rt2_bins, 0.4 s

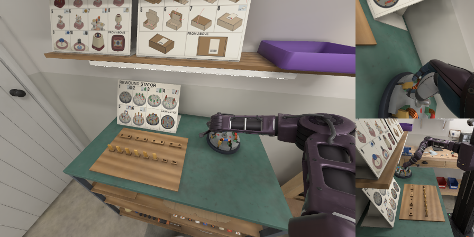R 563 -262 937, 1 -32 -95, 100 0 2, 12, tips 13 22 104, 13 57 106, 5 36 60, -8 33 54, -18 32 48. Base. Head -7 39. Camera 136 -14 1420, 77 -10 -64, -13 -99 0

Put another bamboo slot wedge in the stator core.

0 123 172 151 127 128 162 214 128 128 128 128 128 128 128 129 129 128 128 128 129 128 129 128 128 128 128 128
